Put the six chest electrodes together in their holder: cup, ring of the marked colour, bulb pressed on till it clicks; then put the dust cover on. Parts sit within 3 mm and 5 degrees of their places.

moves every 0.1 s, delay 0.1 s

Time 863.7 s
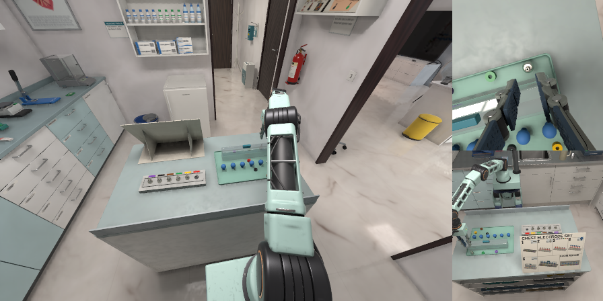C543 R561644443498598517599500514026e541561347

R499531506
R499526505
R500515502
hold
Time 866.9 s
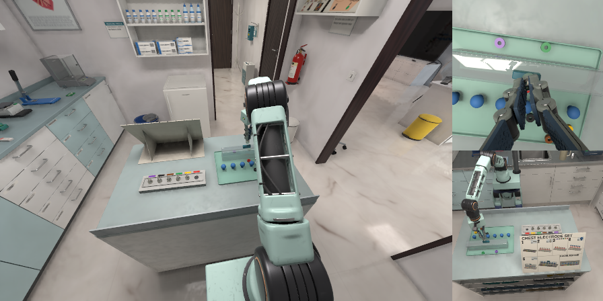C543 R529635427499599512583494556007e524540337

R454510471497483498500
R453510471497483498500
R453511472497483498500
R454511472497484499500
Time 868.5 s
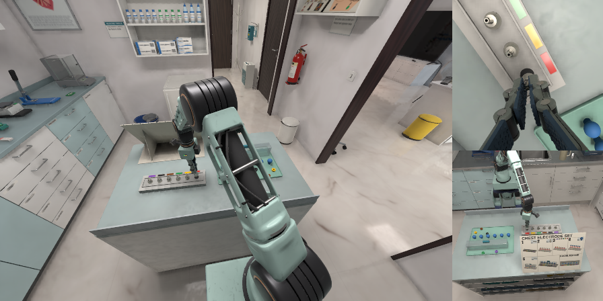C543 R456655381502600500512500599007e492534321

R500500500500500500500
hold
hold
R501504501
R502507500500500499500
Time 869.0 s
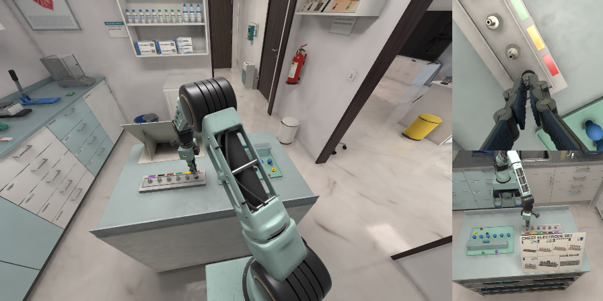C543 R456656381502600500512500599007e492534321

R502508500
R501507500500500500500
R501505500500500502500
R501503500500500504500
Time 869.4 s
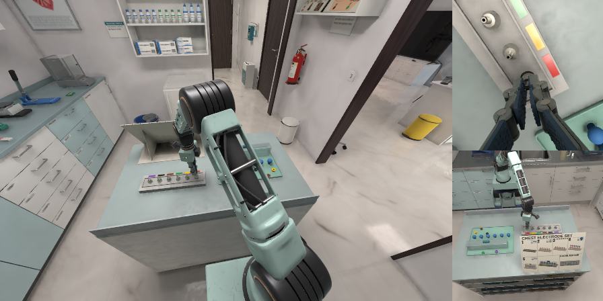C543 R457659381502600499512500599007e491535322

R502502500501500507500
R503503499501500510500
R504503499501500511500
R504503500501500510500
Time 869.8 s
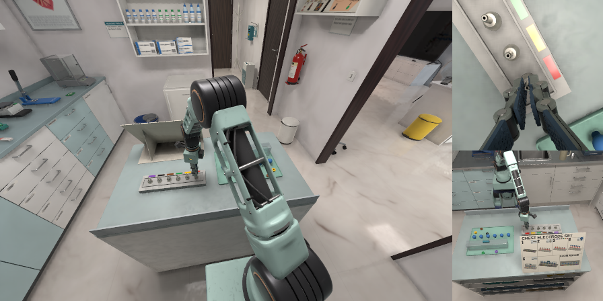C543 R458660381491600501512500599007e497533324

hold
R501501500500500502500
hold
hold
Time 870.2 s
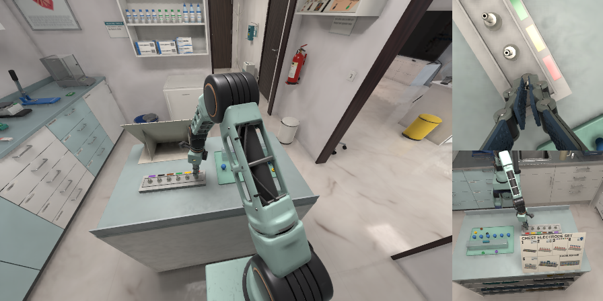C543 R459661381483599502512501599007e503532325

R500500499500500499514
R500500499500500499513
hold
hold
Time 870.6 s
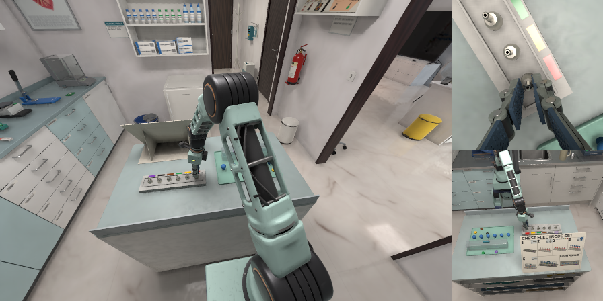C543 R459661381484599502512500599020e503532325

R500498500
R500487500
R501474502500501500500
R509466509499506500500
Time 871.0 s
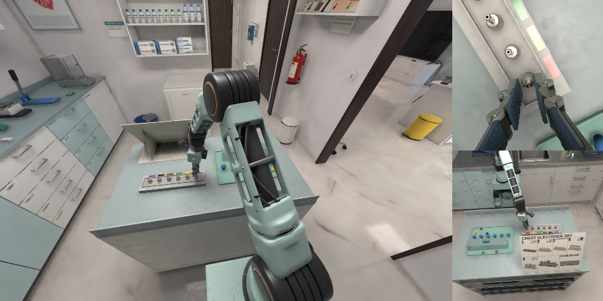C543 R459657381484599502512500599020e503531324

R517465517499511499517
R523475522498515499500
R525487524498518498500
R526496527498519498500
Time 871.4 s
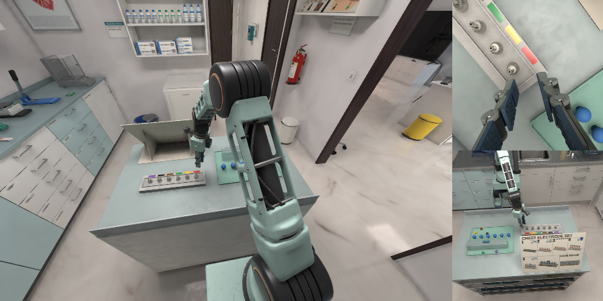C543 R466645389485599503530502595036e506526321

R526498527499519498500
R527499527499519498500
R527498526499519498500
R527499527500520499500
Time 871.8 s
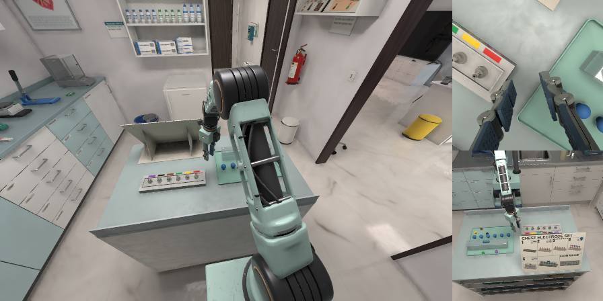C543 R478644400489599504556503583037e507529325

R527499527500520499500
R527498526500519498500
R527498527500519498500
R527499526500519499500
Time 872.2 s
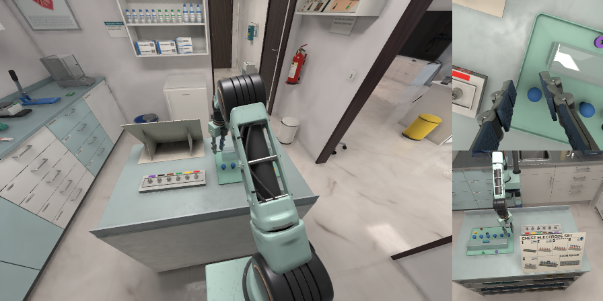C543 R489643412493600506578502563037e509534330

R527499526501519499500
R526499527501519499500
R526499527501519499500
R528500528501519499500
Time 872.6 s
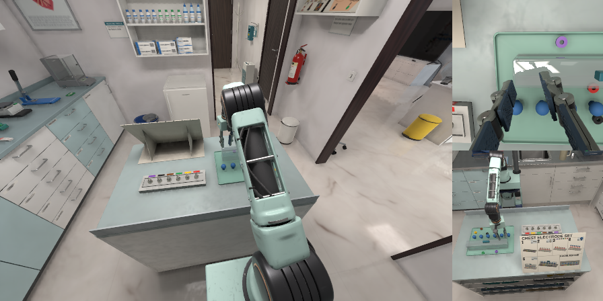C543 R501642424496600507593501538037e511541336

R529500528501517499500
R525503524501512499500
R519505518501506500500
R509504510
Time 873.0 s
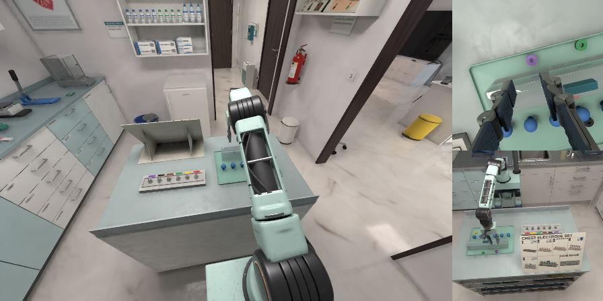C543 R512643435499600508599500516037e515552343

R503501504
hold
hold
hold
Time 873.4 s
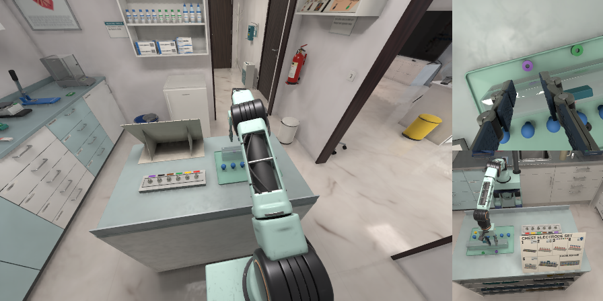C543 R514643436498600509599500516037e517555345

R499507503498500499500
R498516505495500499500
R498528504494500499500
R499534503494500499500
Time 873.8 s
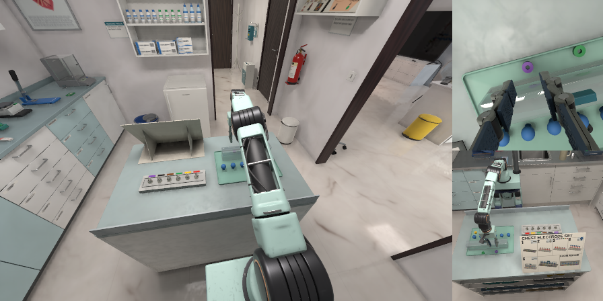C543 R513648438500600504599500516037e517562347

R499528501
R500520500
R500508500
R500503500
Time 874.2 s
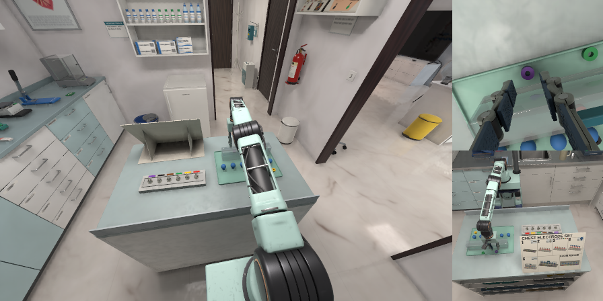C543 R513659438500600500599500516037e518576351

hold
hold
R500492500
R500485500
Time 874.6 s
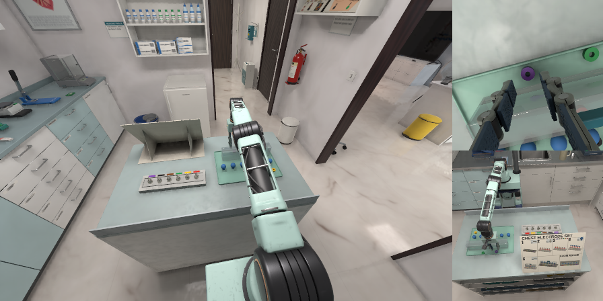C543 R513659438500600500599500516037e518577351

R500477500
R501475500
R501481500
R500490499
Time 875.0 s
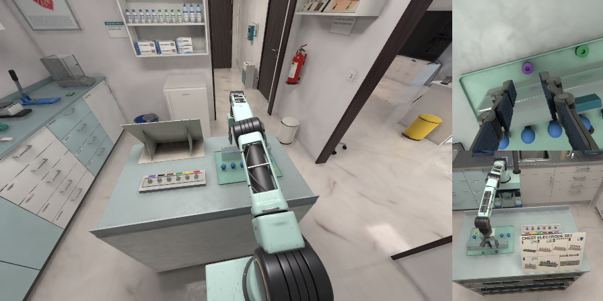C543 R513649438500600501599500516037e519573351

hold
R500499500
hold
hold
R500512500
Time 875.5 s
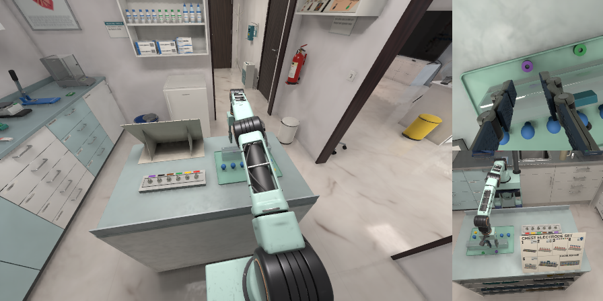C543 R513647438500600500599500516037e519572350

R500524500
R499528500
R499523500
R500513500
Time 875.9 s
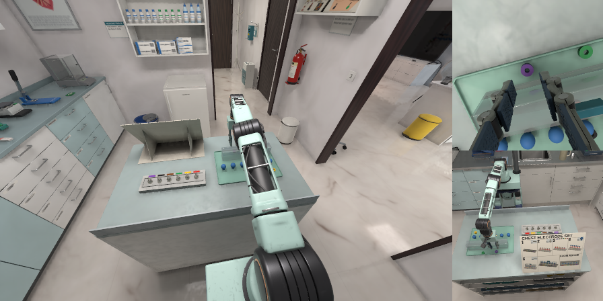C543 R513655438500600500599500516037e519575351

hold
hold
hold
R500493500
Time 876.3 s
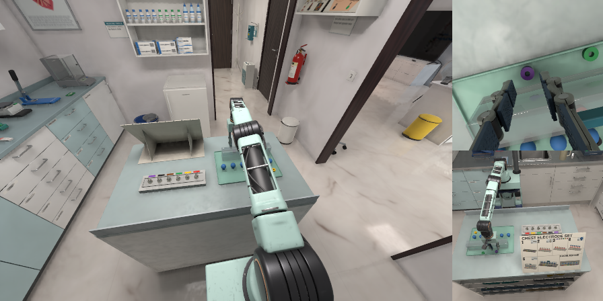C543 R513659438500600500599500516037e518576351

R500486500
R500477500
R500475500
R500480500
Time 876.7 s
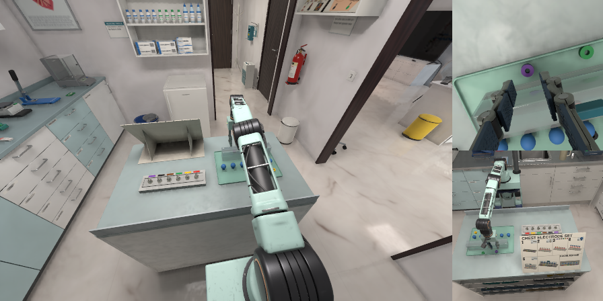C543 R513653438500600500599500516037e519574351

R500491499
R500497500
hold
hold
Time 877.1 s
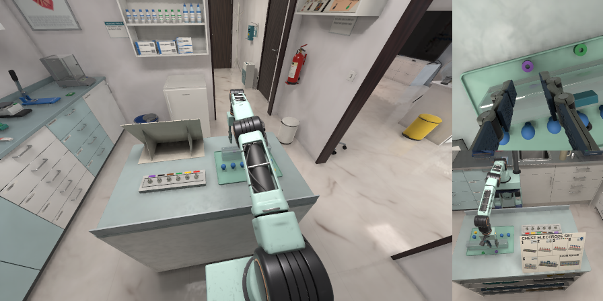C543 R513648438500600500599500516037e519572350

hold
R500512500
R500523500
R500528500
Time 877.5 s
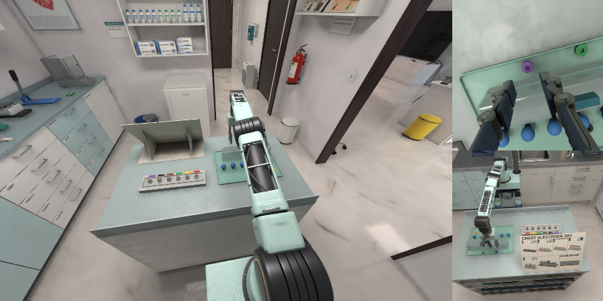C543 R513651438500600500599500516037e519573351

R499523500
R499513500
hold
R500500501
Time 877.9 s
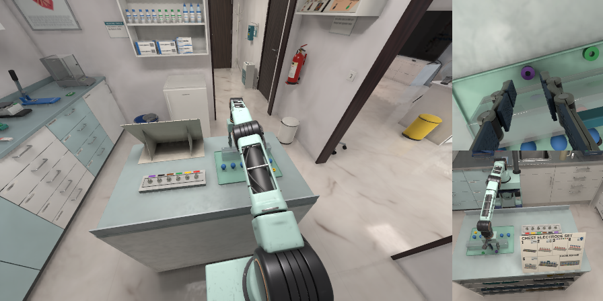C543 R513659438500600500599500516037e519576351

hold
hold
R501512500
R501524499
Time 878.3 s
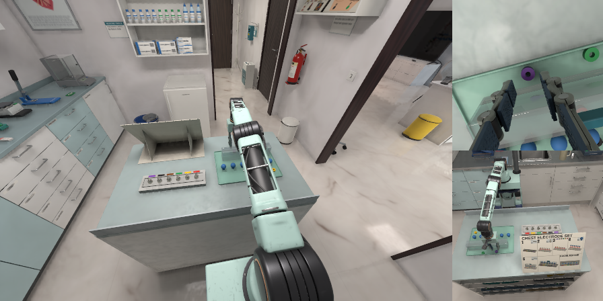C543 R513659438500600501599500516037e519577351

R501528499
R500522500
R500511501
R500504500
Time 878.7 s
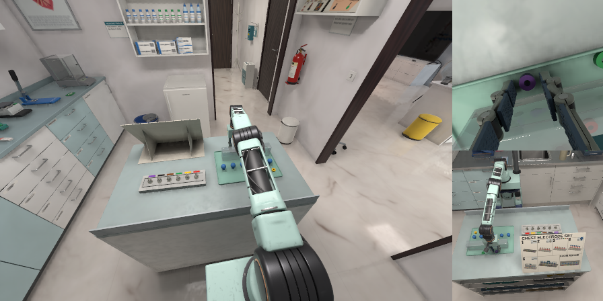C543 R513670438500600500599500516037e519582352

R500500500
R500499500500500500479
hold
R500500500
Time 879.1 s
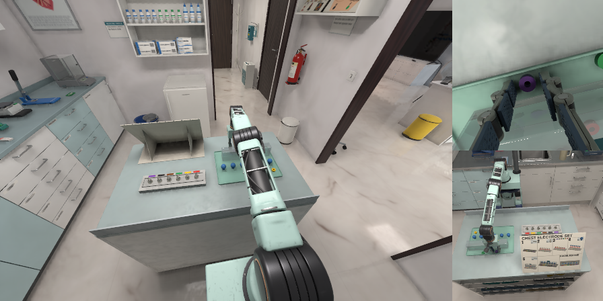C543 R513670438500600500599500516033e519582352

hold
hold
hold
R500498500500500500492
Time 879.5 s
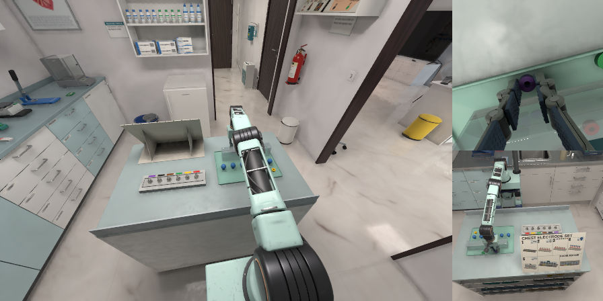C543 R513670438500600500599500516022e519583352

R500488500
R500475500
R500460500
R499451500
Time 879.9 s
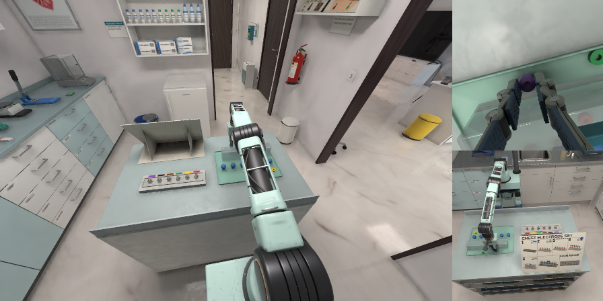C543 R513662438500600500599500516022e519579352

R496452497
R490460494499499500500
R476476486499496500500e480471488
R463491479500493500500
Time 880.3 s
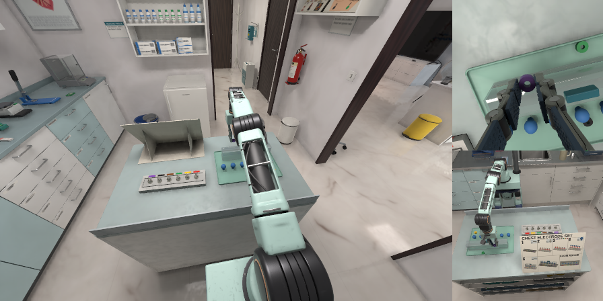C543 R510644437500600500598500518022e518569350

R455498475500489499500
R453499474499485500500
R453501474499483500500
R454501474500483500500
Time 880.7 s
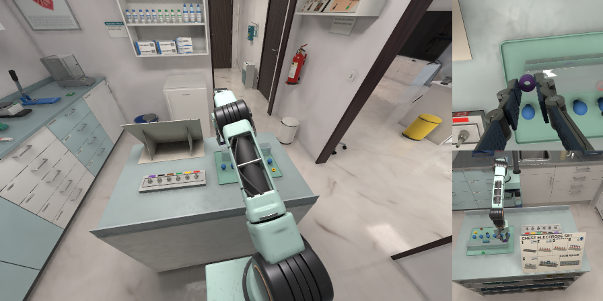C543 R491643425500600500593500536022e505555342

R453500474500483500500
R453500473499483500500
R453501474499483500500
R453501474500484501500
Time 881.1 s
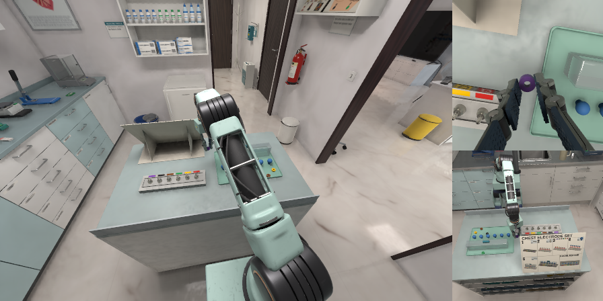C543 R471643414501600500581499558022e496548335

R453500474500484501500
R453500474499483500500
R453501475500483500500
R453501474500484500500
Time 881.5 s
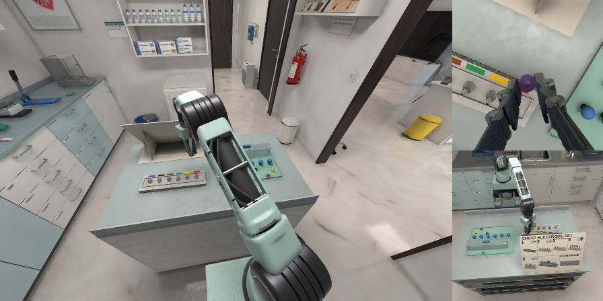C543 R450643402500600500564500577022e488546329

R454500474500484500500
R453500474499483501500
R453502474499483501500
R452501474500484500500
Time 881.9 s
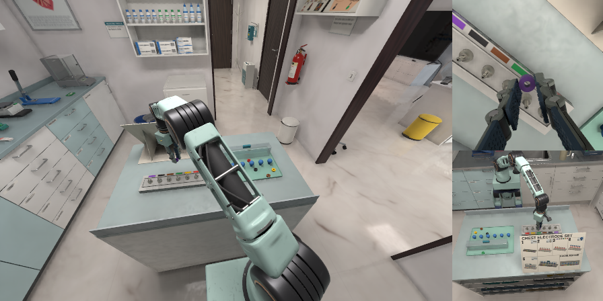C543 R430643391500600500543500590022e480547324

R453501474501484500500
R453501474500484501500
R454502475500486501500
R456504476500490500500
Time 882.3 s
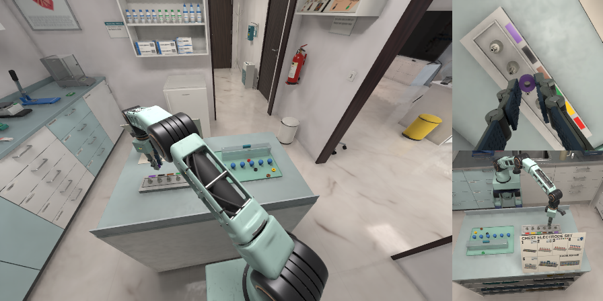C543 R409644379500600500520500598022e471553320

R467507481500494500500
R480509488
R491507495
hold
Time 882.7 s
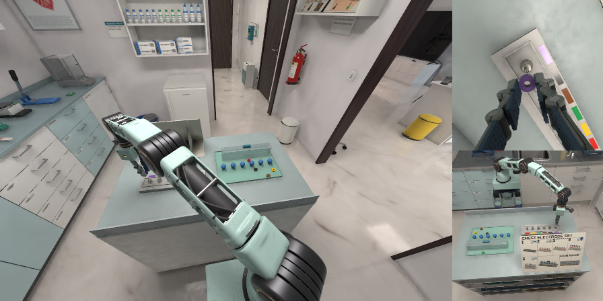C543 R397647372500600500512500599022e464562317

hold
R501499501
hold
hold
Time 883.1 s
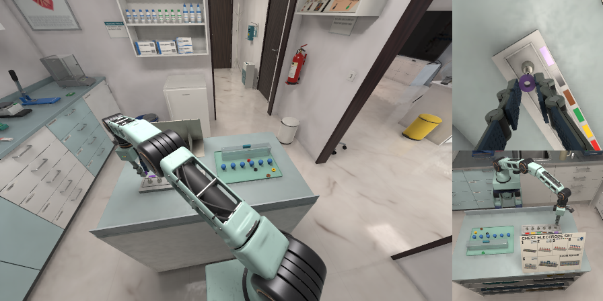C543 R396647372500600500513500599022e464563317

R500509500
R501517501
R501519501
R500515500
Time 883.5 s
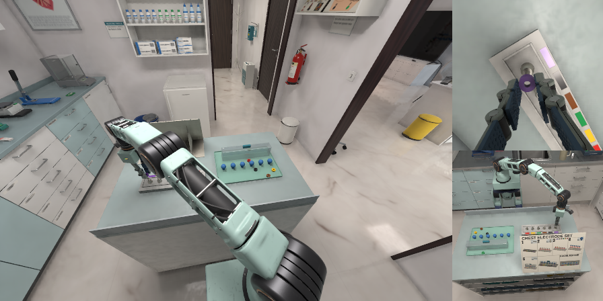C543 R397652372500600500513500599022e463564318

R500511499
R500509500
R500508500
R500510500
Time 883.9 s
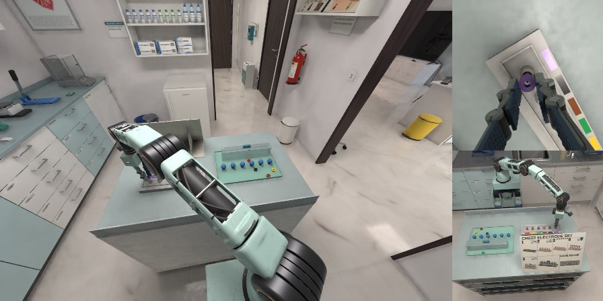C543 R397657372500600500513500599022e463566318

R500510500
R500509500
R500506500
R500504500
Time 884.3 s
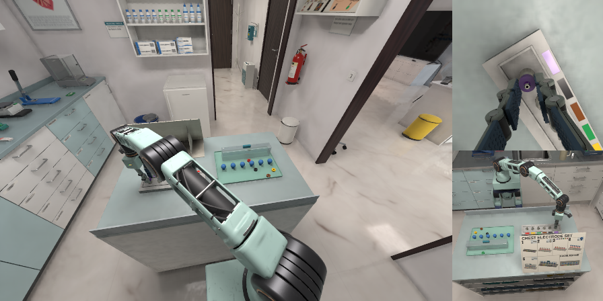C543 R397661372500600500513500599022e462568318

hold
hold
R500500500500500499515
R500500500500500499511
